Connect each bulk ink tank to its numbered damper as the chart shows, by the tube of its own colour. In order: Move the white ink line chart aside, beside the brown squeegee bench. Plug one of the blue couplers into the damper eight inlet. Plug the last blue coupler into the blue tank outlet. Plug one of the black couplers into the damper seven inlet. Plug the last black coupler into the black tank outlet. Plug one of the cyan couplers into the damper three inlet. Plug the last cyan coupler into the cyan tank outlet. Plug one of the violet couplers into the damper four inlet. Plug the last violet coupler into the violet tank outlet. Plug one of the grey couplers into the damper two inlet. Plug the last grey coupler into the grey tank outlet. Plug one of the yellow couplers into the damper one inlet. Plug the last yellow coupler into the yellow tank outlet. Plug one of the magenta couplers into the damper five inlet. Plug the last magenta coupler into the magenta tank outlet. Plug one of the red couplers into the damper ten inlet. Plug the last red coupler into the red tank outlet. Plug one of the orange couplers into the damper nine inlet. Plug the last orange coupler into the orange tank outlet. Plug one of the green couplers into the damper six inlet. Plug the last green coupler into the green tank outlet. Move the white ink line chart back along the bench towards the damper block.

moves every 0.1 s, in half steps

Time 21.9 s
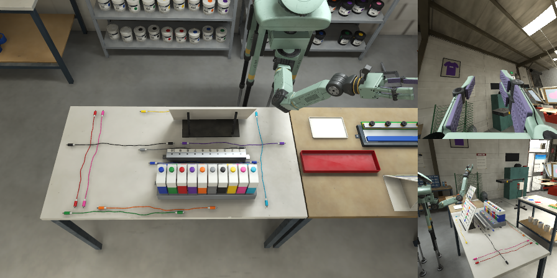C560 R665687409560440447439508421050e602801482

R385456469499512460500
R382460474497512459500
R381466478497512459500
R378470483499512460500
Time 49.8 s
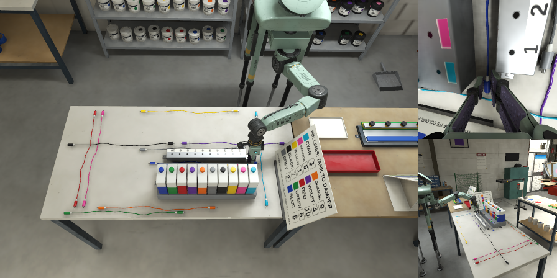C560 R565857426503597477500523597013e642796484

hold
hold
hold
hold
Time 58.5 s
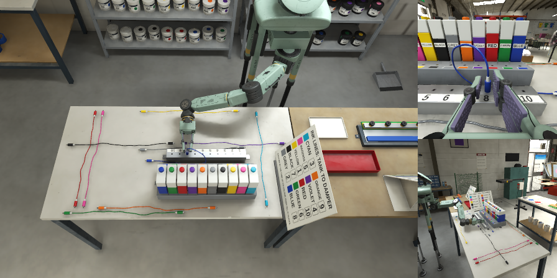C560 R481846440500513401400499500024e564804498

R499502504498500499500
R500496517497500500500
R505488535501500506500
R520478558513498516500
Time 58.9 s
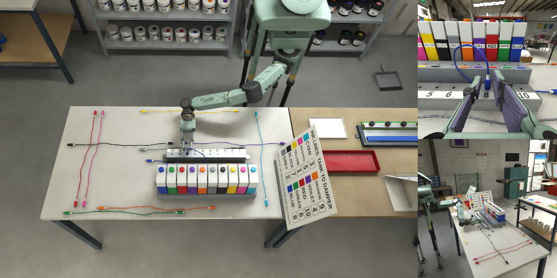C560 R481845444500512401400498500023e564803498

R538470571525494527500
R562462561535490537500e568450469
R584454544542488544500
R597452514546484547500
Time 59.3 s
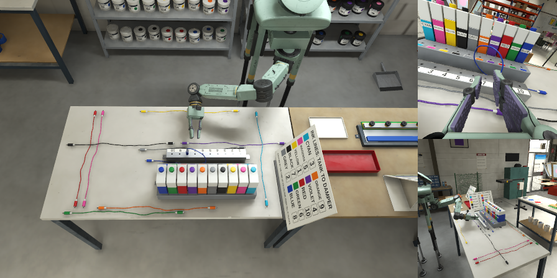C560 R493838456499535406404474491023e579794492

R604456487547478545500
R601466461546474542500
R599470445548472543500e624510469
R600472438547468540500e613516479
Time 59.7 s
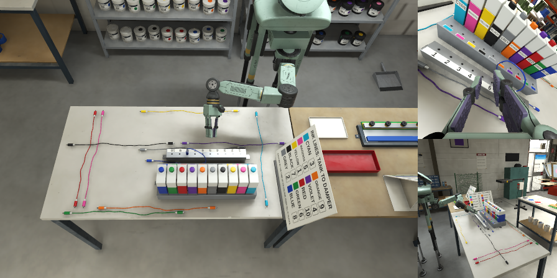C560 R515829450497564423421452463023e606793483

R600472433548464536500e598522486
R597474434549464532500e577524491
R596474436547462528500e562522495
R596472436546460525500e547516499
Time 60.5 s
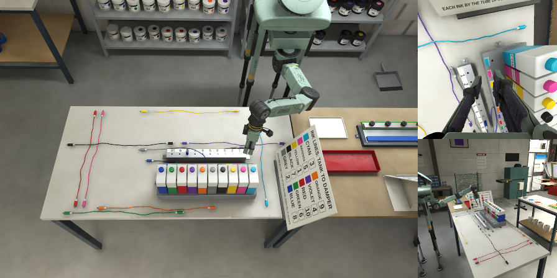C560 R558817422492598482482481404023e629795482

R581476444535466505500
R559484461522478500500
R537490475510488500500
R516494487503494500500
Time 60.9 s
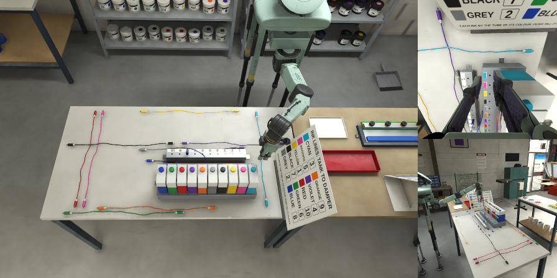C560 R571813413490600500499500400023e620791483

R506498495
hold
hold
hold
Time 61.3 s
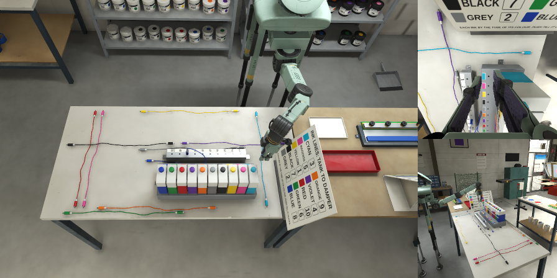C560 R572813413491600500501500400023e619791483

B500498500
B499495500
B499492500
B499489500
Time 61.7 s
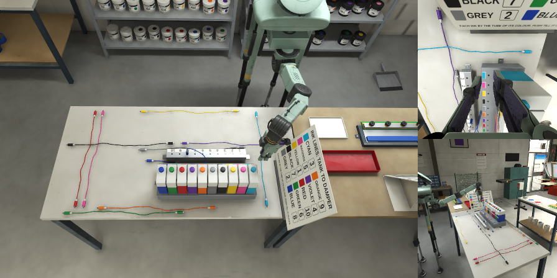C560 R570813413491600500501500400023e617791483

B498486500
B497483500
B497480500
B497477500
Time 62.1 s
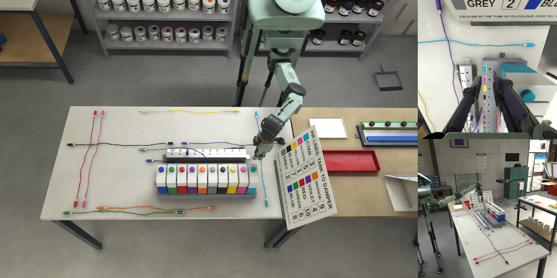C560 R563813414491600500501500400023e610791484

B497474500
B497471500
B496470500
B495467500
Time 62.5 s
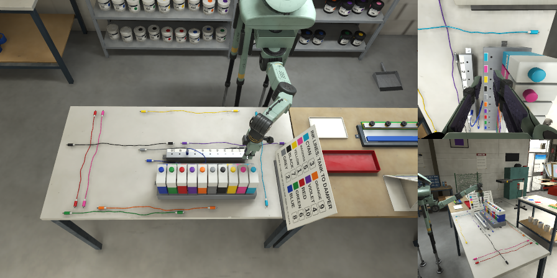C560 R551813415491600500501500400023e598791485

B495465500
B495462500
B495461500
B495460500
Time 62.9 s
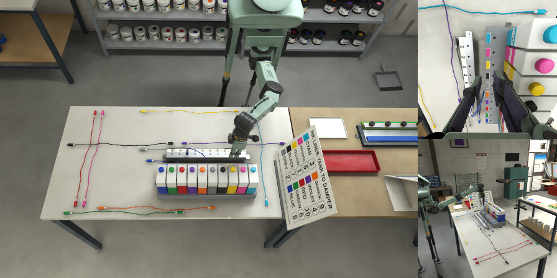C560 R534813417491600500501500400023e582791487

B494458500
B494456500
B494457500
B494455500
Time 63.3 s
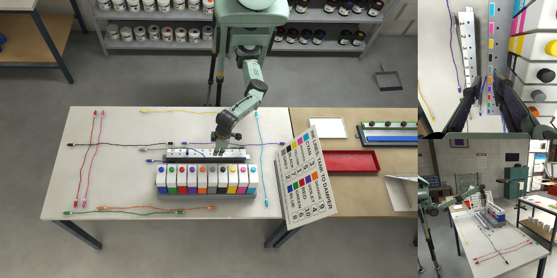C560 R516813420491600500501500400023e563791490

B494455500
B494454500
B494454500
B494455500
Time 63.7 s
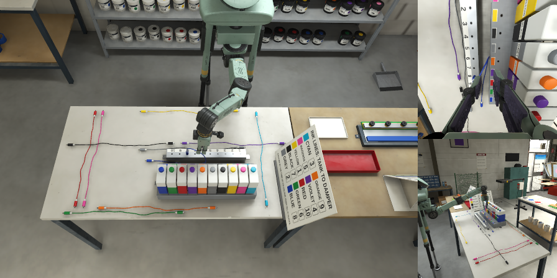C560 R496813422491600500501500400023e544791492

B494455499
B494455500
B494456500
B494457500
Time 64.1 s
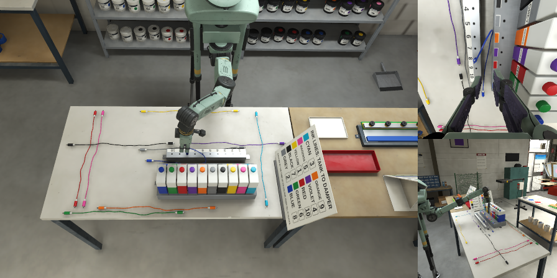C560 R477813424491600500501500400023e524791494

B495459500
B495461500
B495462500
B495464500
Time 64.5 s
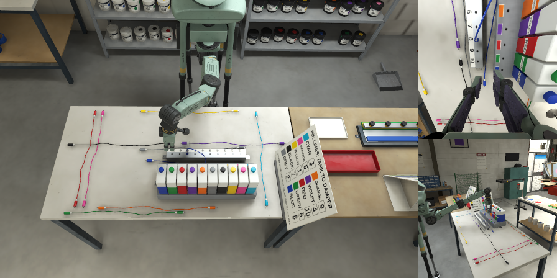C560 R459813426491600500501500400023e507791496

B496466500
B496468500
B496470500
B496473500
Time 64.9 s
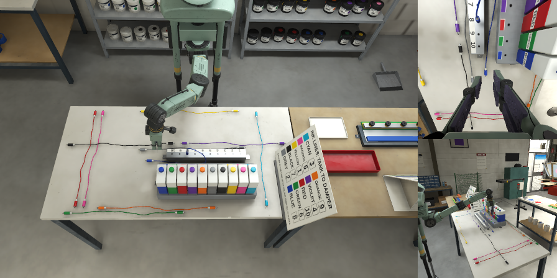C560 R445813428491600500501500400023e493791498

B497476500
B497479500
B497482500
B498484500
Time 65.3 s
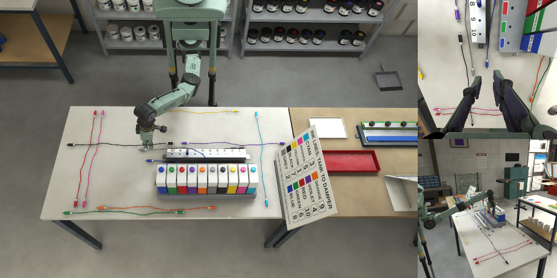C560 R436813429491600500501500400023e483791499

B499487500
B499490500
B499494500
hold
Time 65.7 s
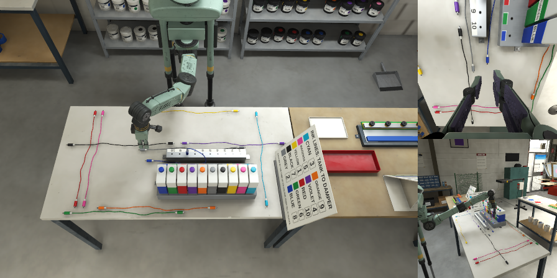C560 R431813430491600500501500400023e479791500

hold
hold
hold
hold
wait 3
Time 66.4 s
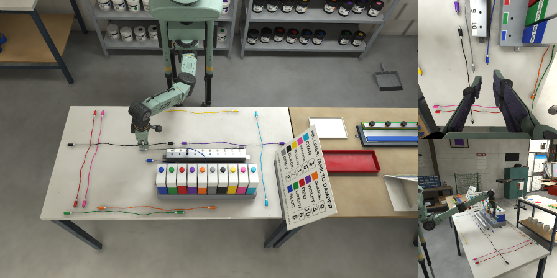C560 R431813430491600500501500400023e479791500

R503514500
R504530501
R508554499
R508572499e546536493
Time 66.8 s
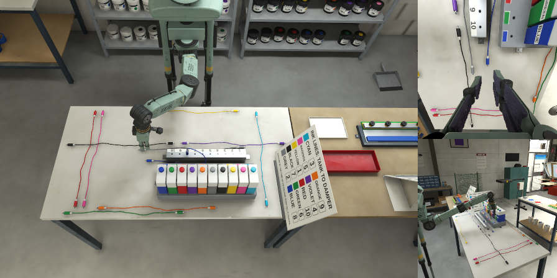C560 R432819430491600500501500400023e483795498

R513584499e552534495
R513578499e544534497
R510558500
R506540499
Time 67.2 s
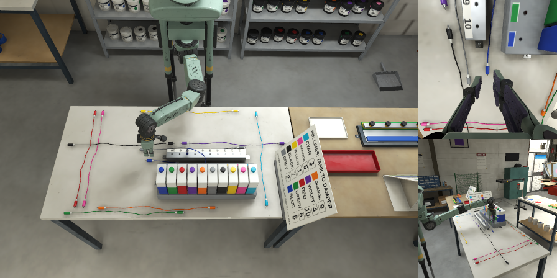C560 R435835429491600500501500400023e493803497

R503518500
R502506501
hold
R500500500
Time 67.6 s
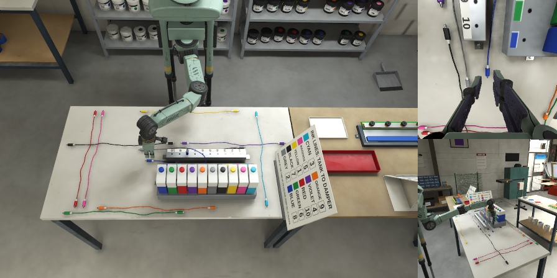C560 R435838429491600500501500400023e494804497

hold
hold
R500520500
R500544500
R501566498
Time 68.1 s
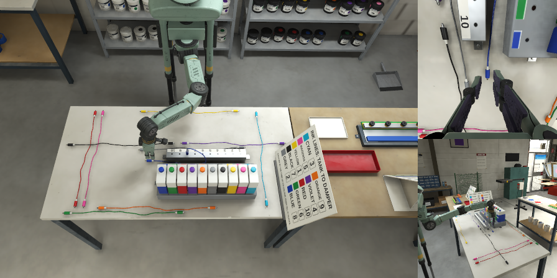C560 R435842429491600500501500400023e495807497

R501570498500502500500e516534499
R501564498e513528499
R500548500
R500530500
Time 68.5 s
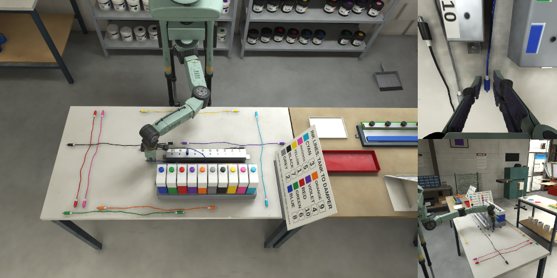C560 R435856429491600500500500400023e498814497

R500518500
hold
hold
R500502500500500500476
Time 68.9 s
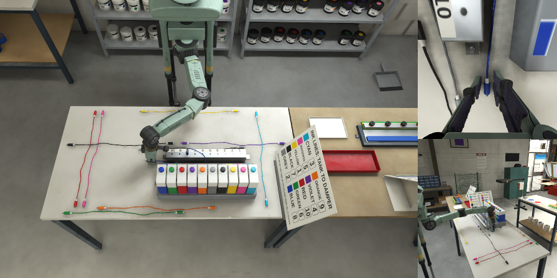C560 R435858429491600500500500400023e498815497

hold
hold
hold
hold
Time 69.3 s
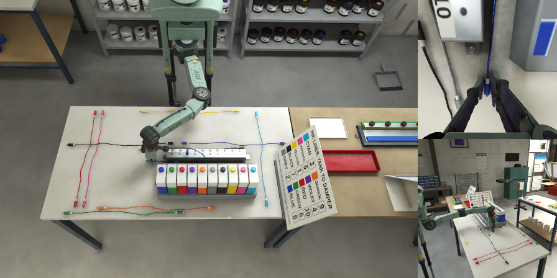C560 R435858429491600500500500400013e498815497

hold
hold
hold
R500498500
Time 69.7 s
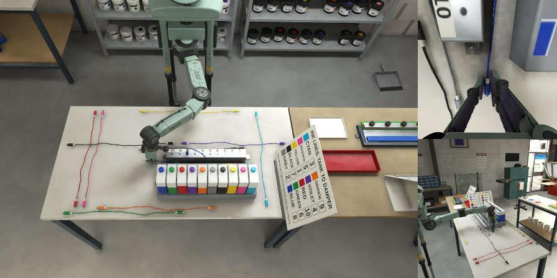C560 R435858429491600500500500400012e498815497

R504484498498502499500
R508464496491508499500
R513440495478522497500
R519424497463536494500e555460519
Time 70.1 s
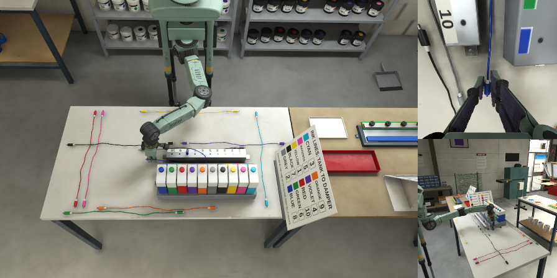C560 R437851428492599492492492401012e501812498

R524418507452550488500e577458529
R530418521443558480500e592462540
R530426533441558473500e593464548
R529430542440558468500e590462556
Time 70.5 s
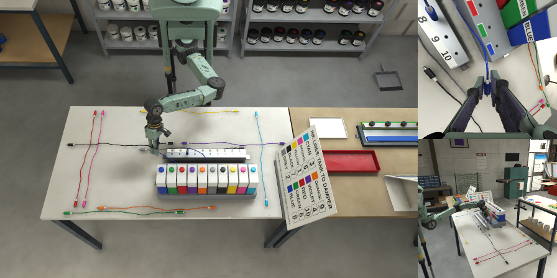C560 R443833432495589455451459423012e519803506

R532438542443554460500e581462559
R535444530442550454500e571466559
R532460496442544450500e553474549
R529478462443538445500e535480537
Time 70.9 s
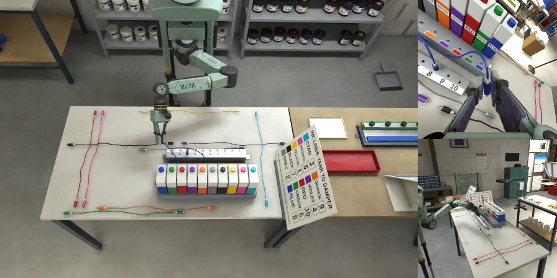C560 R450821437498562422415458469012e534796518

R523500436445532442500
R516518421445526442500
R509536421456518452500
R504548427466512464500
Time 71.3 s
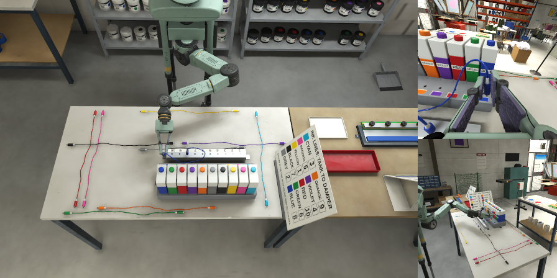C560 R454824422500529404400491497012e535796519

R503544446482506480500
R502538465493500493500
R500520483
hold
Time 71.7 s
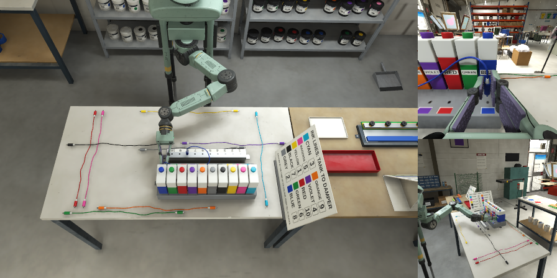C560 R454832414500521402400500500012e533802515

R500502500500500500500
hold
hold
hold
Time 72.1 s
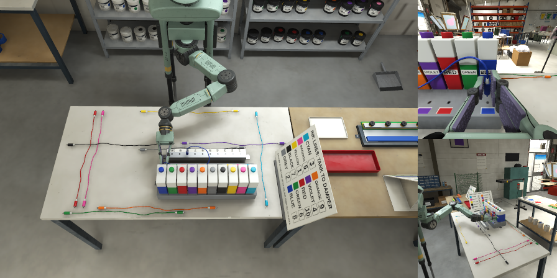C560 R454832414500521402400500500012e533802515

hold
R500512500
R498522499
R498524499
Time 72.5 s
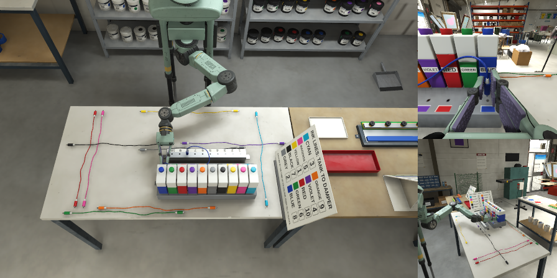C560 R454834414500521402400500500012e533804514

R498518499
R498516499
R499516502
R500516507
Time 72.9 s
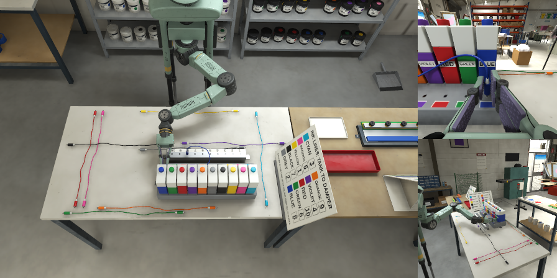C560 R454838414500520402400500500012e532806514

R501520513
R501524513506500499500
R501530508510500500500
R502542501514500500500
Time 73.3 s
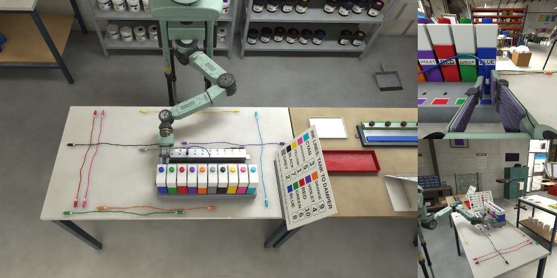C560 R454839415500519402400500500012e533808514

R501552498517500500500
R501548498
R501546498
R500528500510500500500e496488499
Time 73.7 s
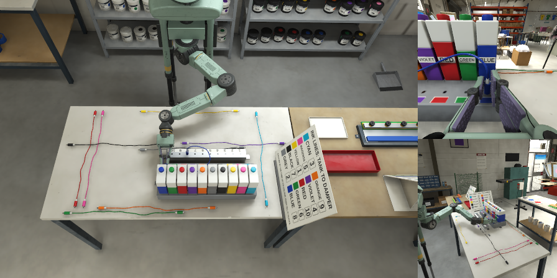C560 R454840414500520402400500500012e533808513

R500512503506500499500e499486502
R500502503503500500500
R500494503
R500492503
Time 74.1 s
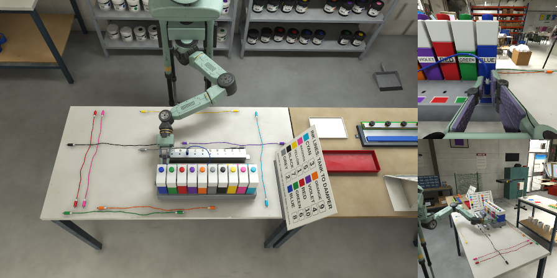C560 R454840414500521402400499500012e533807514

hold
R500492503498500499500
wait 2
R500498500500500500500
hold
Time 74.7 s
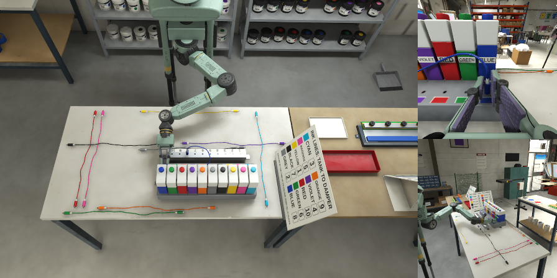C560 R454840414499521402400500500012e533806514

hold
hold
R502498501500500500511
hold
hold
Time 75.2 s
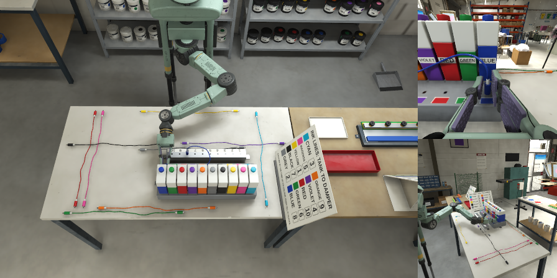C560 R454839414499521402400499500020e533806514

hold
R499502502
R498496513500498503500
R499486529501496508500
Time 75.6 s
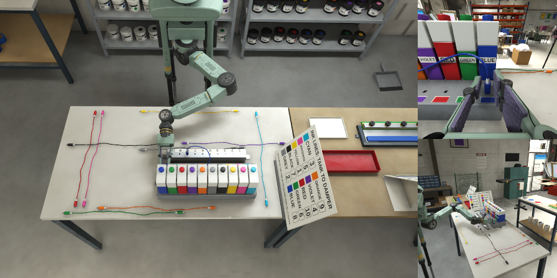C560 R454839416500521402400499500023e533806514

R501480540508492530500
R501480547517486553500
R502484543523476575500
R501486533527466590500
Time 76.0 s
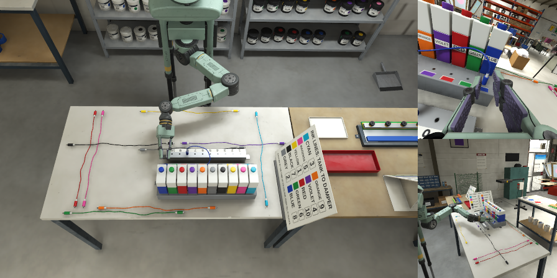C560 R454835425500532405408463487023e537812517

R501486527528458596500e490568486
R499486526528452593500e477560481
R499486526527446590500e466556476
R499486526529442588500e458554473
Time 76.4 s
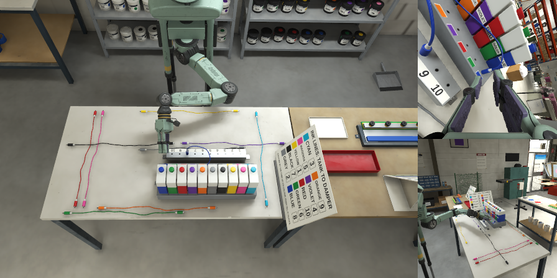C560 R454831431502552415462421451023e534826513

R501486527528436586500e450546470
R501484527529430581500e456522472
R499484526526428574500e477470481
R498482528526422572500e492424490
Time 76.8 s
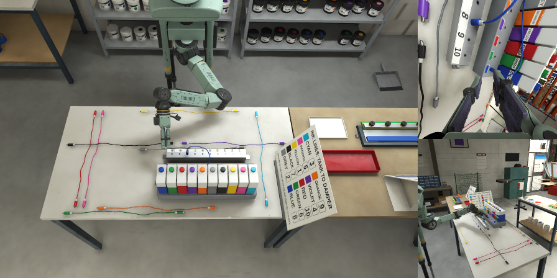C560 R454828437503571429539434436023e526829508

R501482530526418567500e503404500
R501486530526414564500e507400507
R501490530525410559500e509398516
R500490532525406554500e504388522
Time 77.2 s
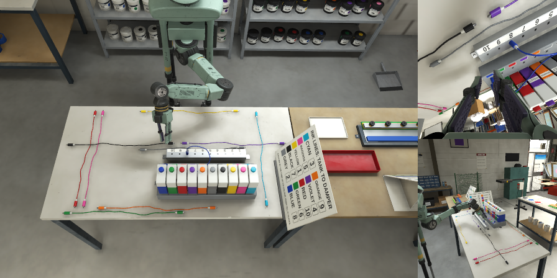C560 R454825443506585447593476472023e527808509

R499498533524404549500e496412519
R500504532524400546500e489446509
R499512529524400539500e486466502
R501518527524398532500e483482496
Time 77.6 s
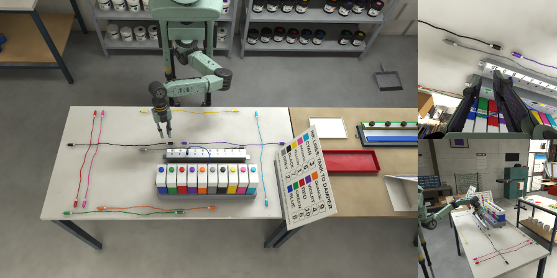C560 R454826450507595468590508543023e525794512

R501522523522396525500e481498489
R501528520522394520500e480506486
R500532517521400512500e481500489
R498534513518412505500e482480497
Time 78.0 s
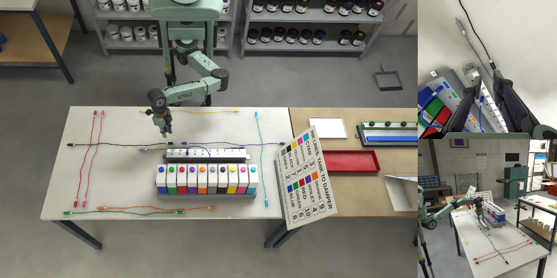C560 R454832455509599491533506594023e521794510

R499532509512436504500e490484500
R502528504506460502500
R502518501504482501500
R499506502502494501500
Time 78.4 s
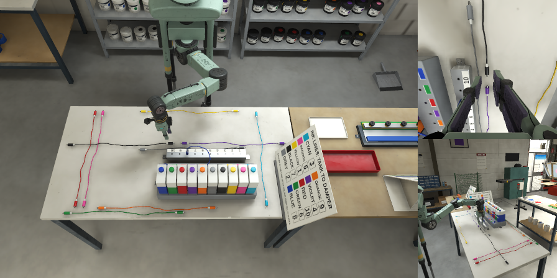C560 R454838456509600500500500600023e520792509

R499500502
R500500500
hold
hold
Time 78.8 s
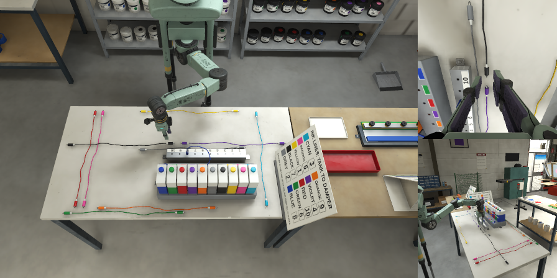C560 R454838456508600500499500600023e520793509

R498520499
R497544498
R495564497500498500500
R493572495e501528491
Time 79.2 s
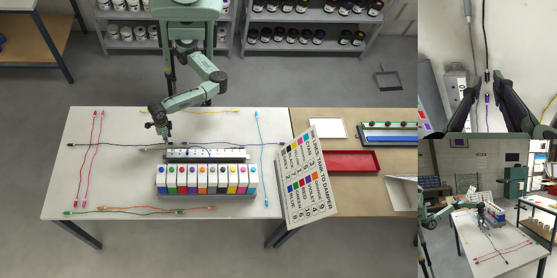C560 R453848456508600500499500600023e520797508

R495562497
R498546499
R502532501
R500518500
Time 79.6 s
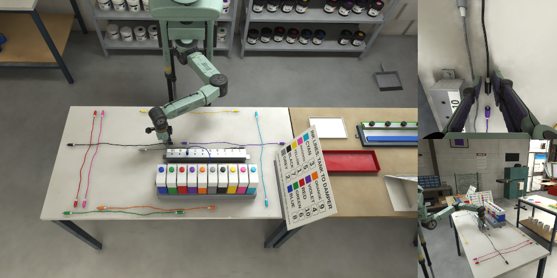C560 R453857455508600500499500600023e521802507

R500508500
hold
hold
R500500500501500498477
hold
